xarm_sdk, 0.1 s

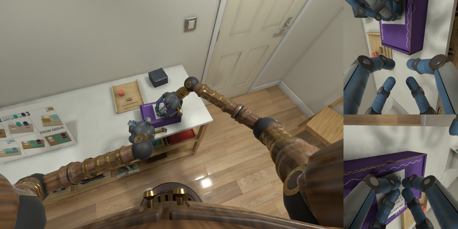R 624 31 96, -12 66 -74, 59 65 48, 11, tips 0 -14 178, 17 0 179, 0 16 179, -15 0 178. L 500 135 157, 71 15 -69, -34 -79 -52, 40, tips 0 30 179, 29 0 179, 0 -29 179, -29 0 179. Base. Camera 102 -5 920, 52 -4 -85, -8 -100 0
right.set_servo_cartesian([623.7, 31.0, 95.9, 147.1, -28.0, 154.6])
right.set_gripper_position(49)
right.move_thumb(0.0, -14.4, 177.9)
right.move_index(16.6, 0.1, 178.6)
right.move_middle(0.0, 16.5, 178.9)
right.move_ring(-14.8, -0.4, 177.8)
left.set_servo_cartesian([500.3, 134.9, 157.0, -143.2, -30.3, -44.0])
left.set_gripper_position(173)
left.move_thumb(0.0, 30.1, 178.8)
left.move_index(29.4, 0.2, 178.6)
left.move_middle(0.3, -29.4, 178.7)
left.move_ring(-29.4, 0.3, 179.1)
base.move(0.0, 0.0, 0.0)

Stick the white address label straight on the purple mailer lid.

right.set_servo_cartesian([625.4, 22.4, 114.4, 147.8, -26.7, 151.7])
right.set_gripper_position(103)
right.move_thumb(0.0, -27.3, 183.0)
right.move_index(16.8, 0.1, 179.0)
right.move_middle(0.0, 16.4, 178.9)
right.move_ring(-24.8, -5.4, 181.8)
left.set_servo_cartesian([501.3, 135.3, 156.7, -143.2, -30.2, -44.0])
left.set_gripper_position(174)
left.move_thumb(0.0, 30.2, 178.8)
left.move_index(29.6, 0.2, 178.6)
left.move_middle(0.3, -29.5, 178.7)
left.move_ring(-29.5, 0.3, 179.1)
base.move(0.0, -0.1, 0.0)
